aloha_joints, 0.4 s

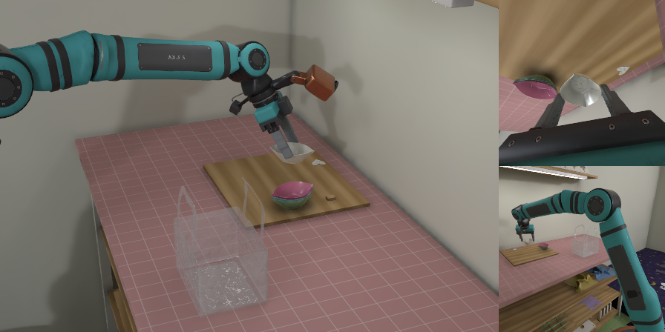R joints 1 22 79 -23 60 54, 949 -85 104, 32 -34 -88, 72 69 -1, 69. Camera 53 -1253 790, 50 74 -45, 83 -56 0
[0.011, 0.389, 1.384, -0.399, 1.050, 0.937, 0.62]

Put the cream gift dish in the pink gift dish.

[0.129, 0.296, 1.523, -0.175, 0.862, 0.374, 0.54]
